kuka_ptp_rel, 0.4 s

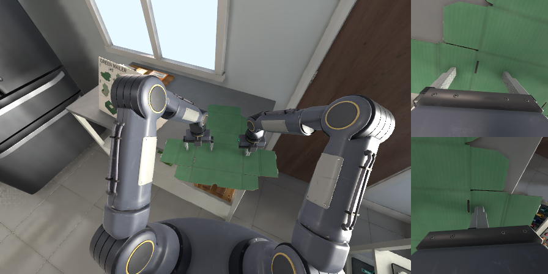R joints -3 51 8 92 -39 46 30, 512 -131 15, 1 -1 -100, 13 -99 1, 0. L joints -19 53 -12 91 -16 41 31, 510 109 15, 1 0 -100, 12 -99 0, 110. Torso joints 578. Base. Head 8 52. Camera 47 10 705, 61 9 -79, 14 -99 0

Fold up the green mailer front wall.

R: PTP_REL {A1 -7.59, A2 -7.82, A3 -2.52, A4 13.22, A5 -3.60, A6 -7.79, A7 14.77}
L: PTP_REL {A1 0.07, A2 -0.07, A3 -0.01, A4 0.06, A5 -0.02, A6 -0.04, A7 -0.07}
L: GRIP(110.0)
SET_base({forward -0.3, left 0.1, turn_left 0.04})
